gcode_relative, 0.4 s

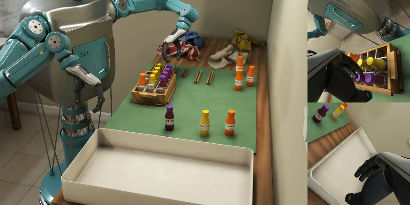R 463 -327 1001, 9 -24 -97, 94 35 0, 42, tips 15 18 124, 21 75 126, 4 75 126. L 357 317 951, 23 -11 -97, 40 92 -2, 42, tips 15 -19 125, 21 -75 125, 4 -76 126. Base. Camera 1270 -1045 1560, -53 71 -46, 80 60 0

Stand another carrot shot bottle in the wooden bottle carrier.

T1 G91 G1 X0.0 Y0.0 Z0.0 A0.0 B0.0 C0.0 S42.3
T2 G91 G1 X70.5 Y39.1 Z0.9 A-0.2 B-0.1 C16.4 S42.1
